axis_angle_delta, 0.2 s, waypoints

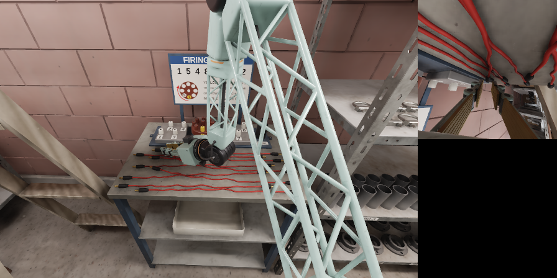R 769 249 47, 68 59 -43, -65 76 0, 27. Base. Head -12 37. Camera 65 192 612, 78 -17 -60, -21 -98 0

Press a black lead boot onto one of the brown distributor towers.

position: 0.5 0.4 -1.0; rotation: 0.60 -0.77 -0.19 0.8
base: 0.0 0.0 0.0
head: -0.1 0.0
